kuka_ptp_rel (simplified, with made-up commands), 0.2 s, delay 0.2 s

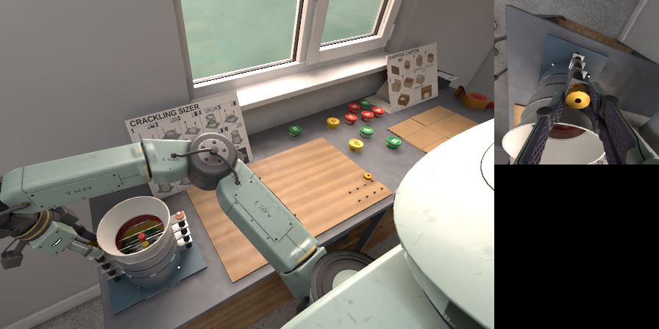R joints -10 114 -91 77 -73 110 -24, 611 385 194, 10 -27 -96, 94 35 0, 35. Torso joints 603. Base. Camera 180 211 736, 64 -35 -69, -48 -88 0

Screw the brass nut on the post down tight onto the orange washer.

PTP_REL {A1 -4.33, A2 -0.52, A3 -1.04, A4 -3.85, A5 -0.44, A6 0.54, A7 0.31}
GRIP(34.2)
